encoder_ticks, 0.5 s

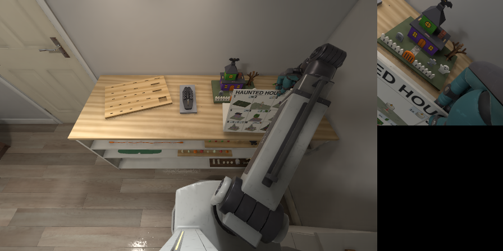R joints 34 112 45 14 -91 -31, 521 -257 315, -20 0 -98, 98 -1 -20, 0, tips 14 41 122, 22 53 121, 5 53 123, -8 29 64, -17 31 56. Torso joints 613. Base. Head 0 57. Camera 23 170 800, 54 0 -84, 0 -100 0
2435,3327,45,2203,1018,1700,0,14,41,122,22,53,121,5,53,123,-8,29,64,-17,31,56,613,0,0,2048,2048,2700

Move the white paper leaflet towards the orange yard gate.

2382,3330,37,2185,1026,1752,0,14,65,110,20,43,117,5,39,116,-8,29,63,-17,31,57,613,0,0,2048,2048,2699
